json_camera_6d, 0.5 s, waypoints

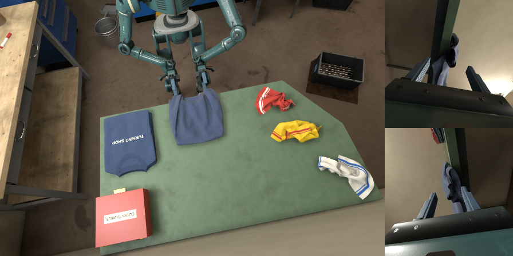R -109 -227 1218, 17 91 -39, 8 38 92, 56. L 81 -261 1227, 17 90 -40, -6 -39 -92, 85. Base. Camera 1843, -8 -38 -92
{"right": {"position": [-0.109, -0.227, 1.218], "rotation": [-0.982, 0.187, 0.004, 0.076, 0.379, 0.922], "gripper": 0.056}, "left": {"position": [0.081, -0.261, 1.227], "rotation": [0.983, -0.185, 0.010, -0.064, -0.391, -0.918], "gripper": 0.085}, "base": [0.000, 0.000, 0.000]}

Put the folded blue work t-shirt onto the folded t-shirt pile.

{"right": {"position": [-0.124, -0.220, 1.233], "rotation": [-0.983, 0.184, -0.013, 0.060, 0.385, 0.921], "gripper": 0.085}, "left": {"position": [0.081, -0.261, 1.228], "rotation": [0.983, -0.186, 0.009, -0.064, -0.388, -0.920], "gripper": 0.085}, "base": [0.000, 0.000, 0.000]}
